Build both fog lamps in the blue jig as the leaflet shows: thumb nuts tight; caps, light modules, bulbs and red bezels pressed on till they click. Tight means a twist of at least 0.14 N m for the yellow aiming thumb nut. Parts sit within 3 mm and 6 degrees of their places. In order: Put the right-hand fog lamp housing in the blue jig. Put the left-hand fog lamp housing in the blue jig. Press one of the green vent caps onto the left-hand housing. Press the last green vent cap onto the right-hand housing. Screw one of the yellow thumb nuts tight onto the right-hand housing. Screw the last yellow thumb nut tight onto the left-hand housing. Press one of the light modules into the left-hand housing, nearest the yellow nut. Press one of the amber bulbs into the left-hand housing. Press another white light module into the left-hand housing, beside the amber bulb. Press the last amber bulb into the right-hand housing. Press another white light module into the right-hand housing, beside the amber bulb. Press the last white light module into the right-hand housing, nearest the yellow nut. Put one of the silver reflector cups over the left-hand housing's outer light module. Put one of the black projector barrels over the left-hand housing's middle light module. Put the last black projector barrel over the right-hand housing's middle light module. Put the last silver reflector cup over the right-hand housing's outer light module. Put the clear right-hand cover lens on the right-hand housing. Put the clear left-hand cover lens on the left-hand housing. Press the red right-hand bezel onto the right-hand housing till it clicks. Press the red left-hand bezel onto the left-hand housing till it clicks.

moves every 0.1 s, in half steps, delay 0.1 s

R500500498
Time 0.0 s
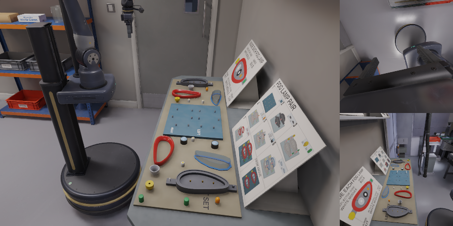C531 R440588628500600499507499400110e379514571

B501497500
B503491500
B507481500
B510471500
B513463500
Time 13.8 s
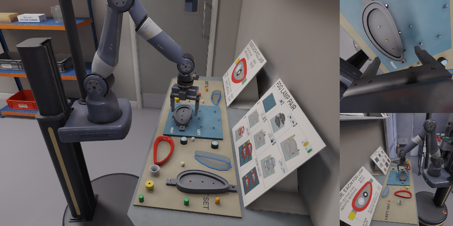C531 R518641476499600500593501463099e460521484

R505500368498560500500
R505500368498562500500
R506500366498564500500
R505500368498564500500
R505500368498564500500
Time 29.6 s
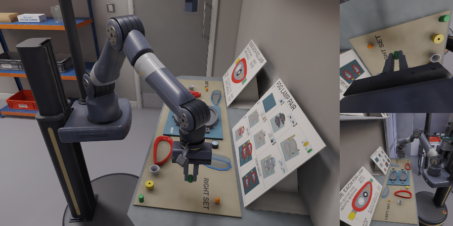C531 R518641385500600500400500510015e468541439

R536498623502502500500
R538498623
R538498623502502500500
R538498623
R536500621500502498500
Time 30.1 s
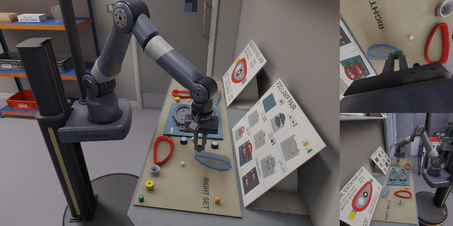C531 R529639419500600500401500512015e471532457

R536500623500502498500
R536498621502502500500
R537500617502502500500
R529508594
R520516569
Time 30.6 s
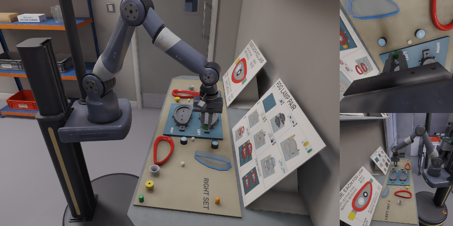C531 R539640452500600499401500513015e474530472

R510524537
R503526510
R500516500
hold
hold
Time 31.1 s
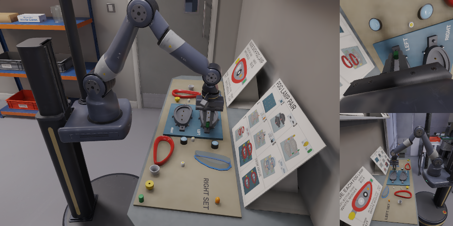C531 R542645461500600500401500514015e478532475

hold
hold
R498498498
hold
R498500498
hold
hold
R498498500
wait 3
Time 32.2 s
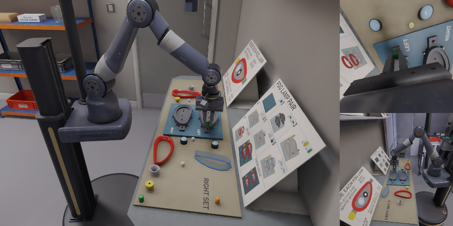C531 R542645461500600500401500513015e478532475

hold
R498504500
R496510500
R498514500
R498514500
R498514500
R498514500
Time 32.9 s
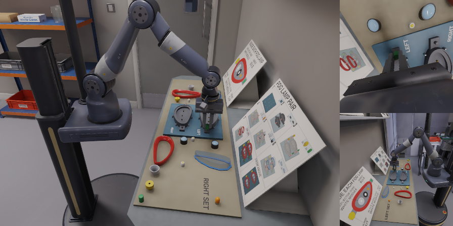C531 R542648461500600500401500513015e480533475

R498514500
R498514500
R498514500
hold
R498510500
R498504500
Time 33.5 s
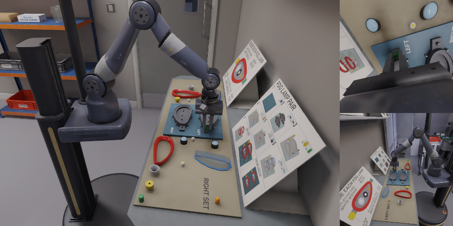C531 R542649461500600500401500513015e480534475

R498498500
R498494500
hold
R498494500
hold
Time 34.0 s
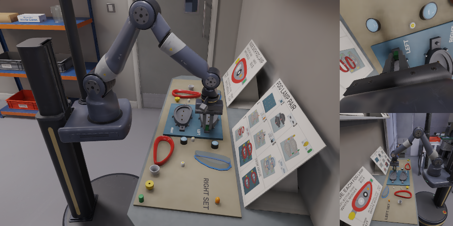C531 R541649461500600500401500513015e480534475

hold
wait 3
R498502500
R498506500500500500510
hold
R498502500
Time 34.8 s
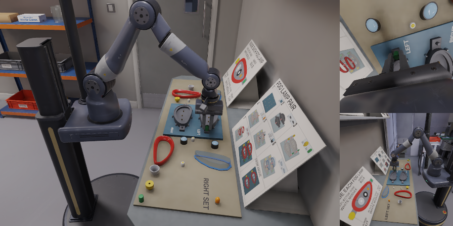C531 R541650461500600500401500513022e480534475

hold
hold
hold
R498476500
R496456498
R489456487
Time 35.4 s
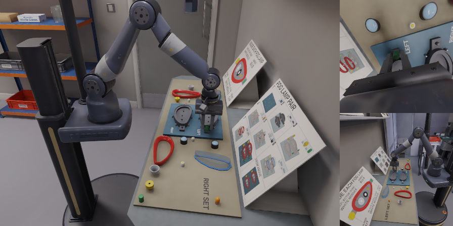C531 R541648461500600500401500513025e480533475

R479468471
R460482445
R443494423500500500505
R430498407
R423500398
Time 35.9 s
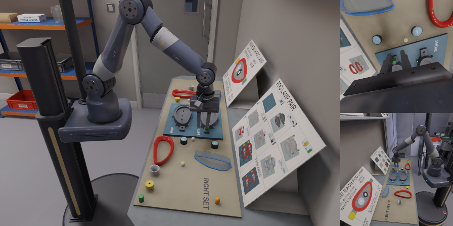C531 R533641450500600500401500513026e472528471

R423500396
R424500394
R424498394
R422500396
R422500396
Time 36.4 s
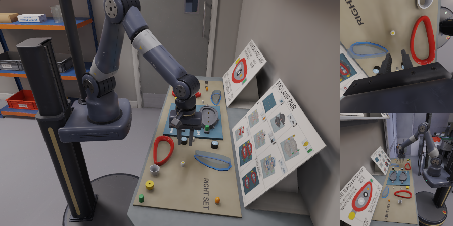C531 R513641421500600501401500513030e462526459

R422500394
R424498394
R422498394
R423500396
R427502401
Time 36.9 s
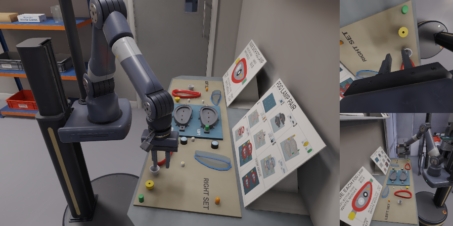C531 R492641393501600501401500513030e454529446

R438516414
R453528436
R476532467
R493528489
R500516500
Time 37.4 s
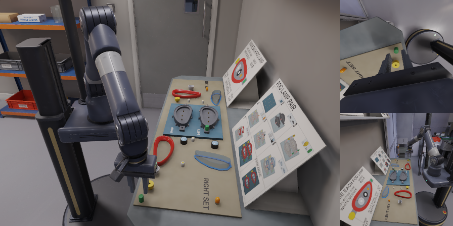C531 R478646373500600501401500513030e449535433

hold
hold
hold
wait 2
R502500502
R502500504
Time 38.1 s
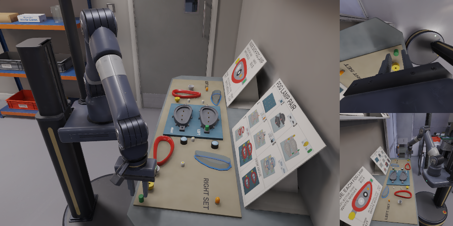C531 R478648373500600500401500513030e450536432

hold
R500498502
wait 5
R501500506
R503504508
R503516506
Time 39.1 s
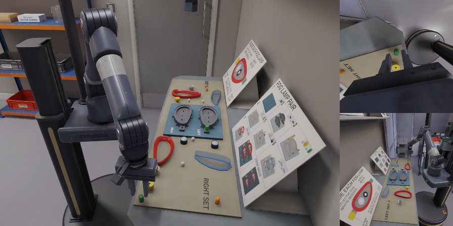C531 R478648373500600500401500513030e450536433

R500526504
R500530502
R500526500
R500516500
hold
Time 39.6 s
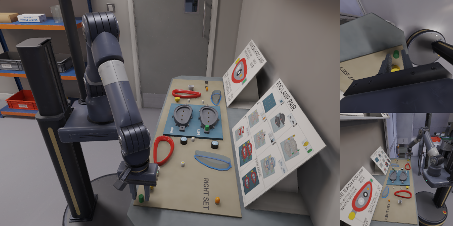C531 R478655374500600500401500513030e451539430

hold
R500498502500500500478
hold
hold
hold
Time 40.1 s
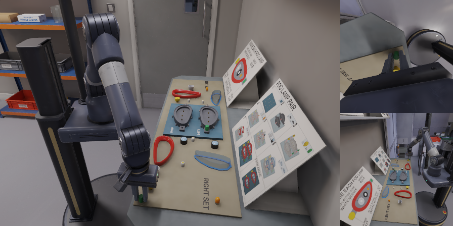C531 R478656374500600500401500513015e452539430

hold
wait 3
R500486502
R500470504
R504448517
R512434536
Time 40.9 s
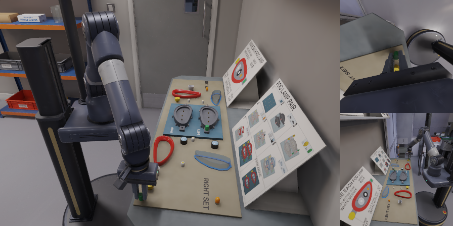C531 R479653374500600500401500513015e451538431

R528438570
R540458603
R549478618
R548492622
R548498624
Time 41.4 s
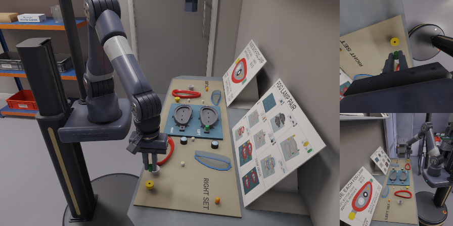C531 R487640395500600500401500513015e451526448

R550498627
R550500625
R550500623
R550500625
R548500622
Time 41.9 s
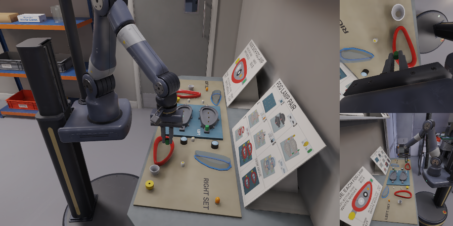C531 R500639428500600499401500513015e453521465

R548502622
R547502616
R541508599
R530516574
R517524540
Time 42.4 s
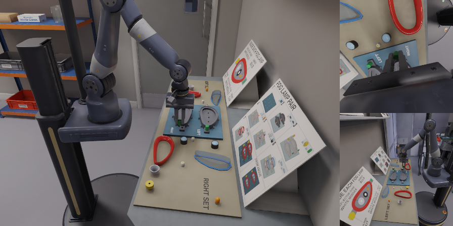C531 R512640460500600499401500513015e457520477

R507526513
R500518500
R498506500
hold
hold
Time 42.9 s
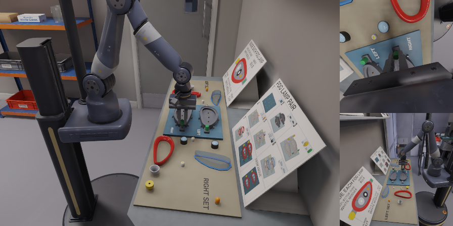C531 R514645465500600500401500513015e461522478

hold
hold
R498500498
R498500496
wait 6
R500504502
R500508502
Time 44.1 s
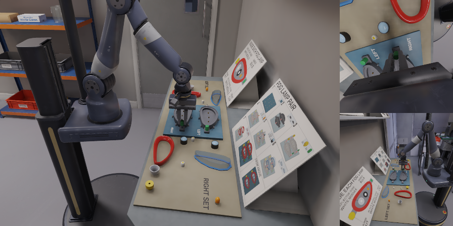C531 R514645464500600500401500513015e461522478

R500512502
R498514500
R498516500
R500514500
R500514500
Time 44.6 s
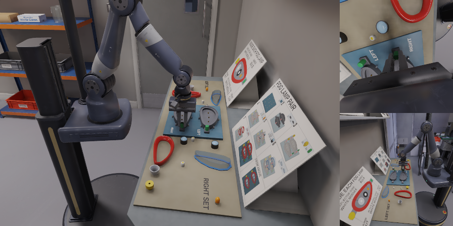C531 R514649465500600500401500513015e464523477

R500512500
R500512500
hold
R498506500
R498500500
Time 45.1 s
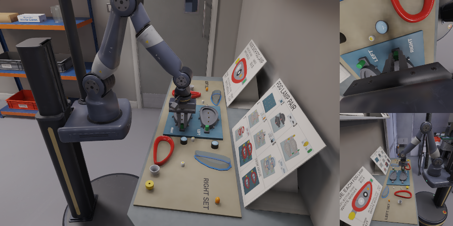C531 R514650465500600500401500513015e465524477

R498496500
R500492500
R500490500
hold
hold
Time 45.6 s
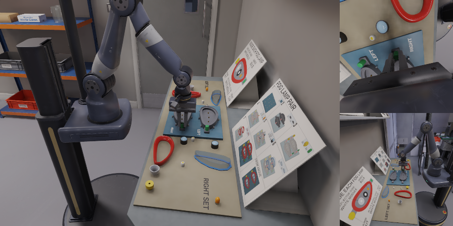C531 R515648465500600500401500513015e464523478

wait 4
R498504500
R498508500500500500510
hold
R500500500
hold
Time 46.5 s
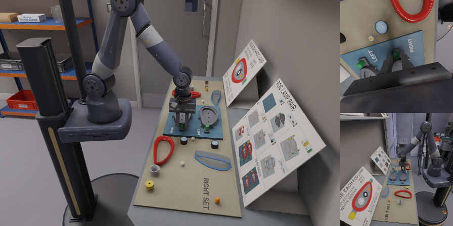C531 R514649465500600500401500513025e465523477

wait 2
R498476500
R496456496
R491458477500498500500
R481472454500492500500
R469484422500470500500
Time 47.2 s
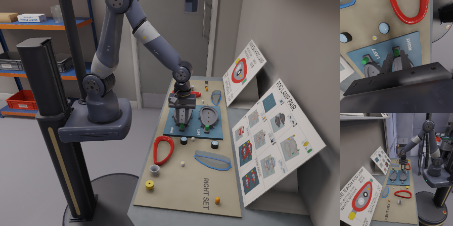C531 R514643463500600500401500513025e459521478

R458494396500446500518
R453500382500426500500
R452502378498414500500
R452500376498408502500
R450500375498404502500
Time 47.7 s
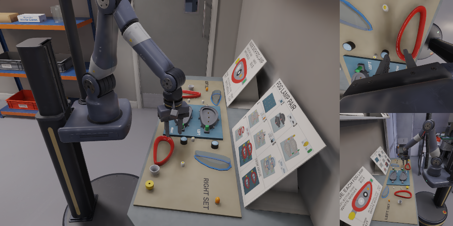C531 R503641436501600501408501460043e454521467

R450500373498404500500
R450500373498406500500
R452500376496412502500
R453502382496420502500
R460516397498444502500
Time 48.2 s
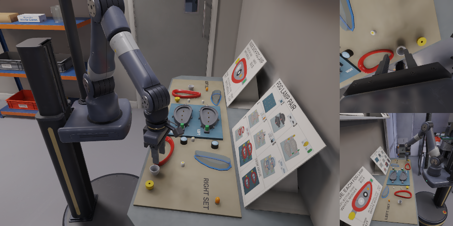C531 R490641402501600501471501404043e452525451

R469530422498470502500
R485532456498488500500
R494528483498496500500
R498518498
R500506502
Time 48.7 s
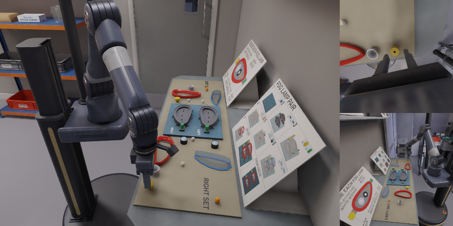C531 R484647384501600500499500400043e452532439

hold
hold
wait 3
R500500504
hold
R500498502
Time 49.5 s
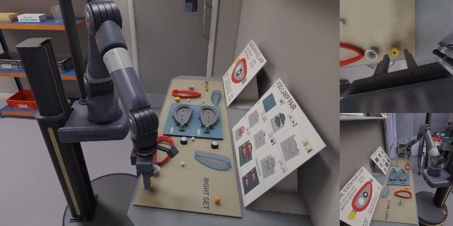C531 R484648385500600500499500400043e452532439

hold
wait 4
R501502506
R503504508
R503510506
R500518504
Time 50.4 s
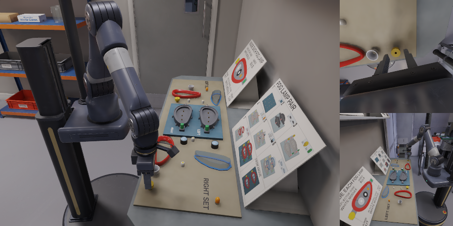C531 R484649386500600500499500400043e452532439

R500520502
R500518500
hold
hold
R500500502500500500475
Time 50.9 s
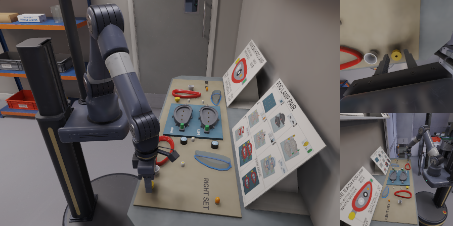C531 R484653386500600500499500400043e454534437

hold
hold
hold
hold
hold
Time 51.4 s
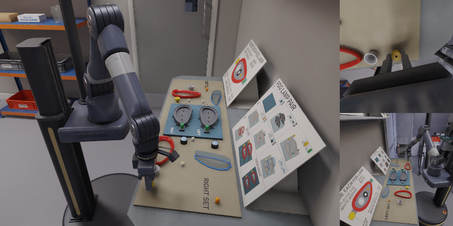C531 R484653386500600500499500400026e454534437

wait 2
R498486500
R500470502
R502448514
R508434533500498500500
R518440569500492500500
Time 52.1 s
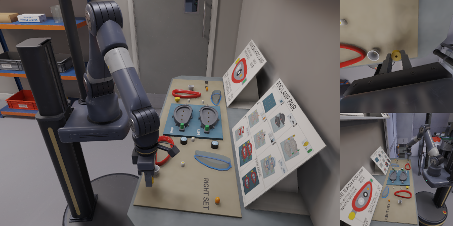C531 R485647387500600500499500400026e452531441

R529456600500482500500
R534476619500468500500
R536492623502454500500
R536500625502446500500
R536500625502442500500
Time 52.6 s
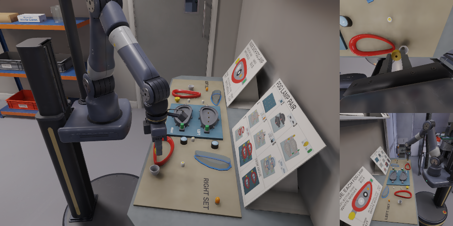C531 R492637413500600499522499403026e450522459

R536500625502438500500
R536500623500438500500
R536500623500440498500
R536500623502440498500
R536500625502438500500
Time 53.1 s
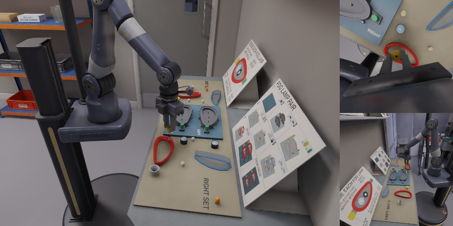C531 R502637447500600499571499430026e449518474

R536500625502438500500
R536500625502438500500
R536500625502438500500
R536500625502438500500
R536500623502444500500
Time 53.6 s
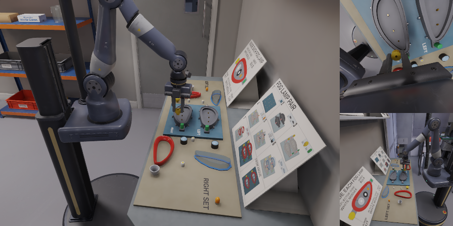C531 R511637480500600499598500480026e452518485

R536500623502452498500
R535502617502464498500
R529510598502478500500
R521518575502488500500
R513524540
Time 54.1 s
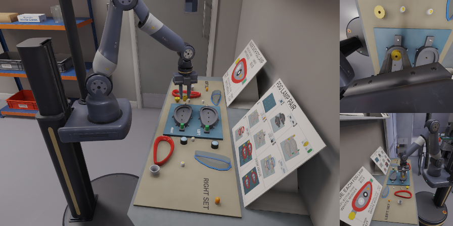C531 R520638512500600499598500519026e460521497

R505524513
R500516500
hold
hold
hold
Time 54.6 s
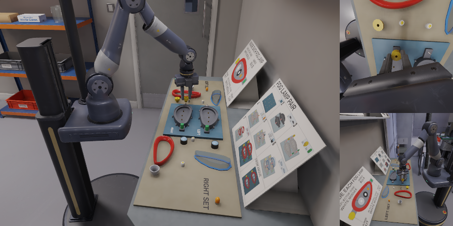C531 R522643517500600500598500521026e465524500

hold
hold
R498498496
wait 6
R500504498
R500508496
R500510496
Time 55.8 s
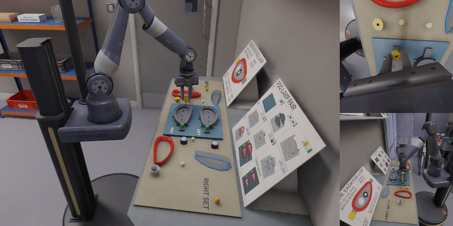C531 R522643517500600500598500521026e465524500

R498510498
R498510500
R498510500
R498508500
R500506498
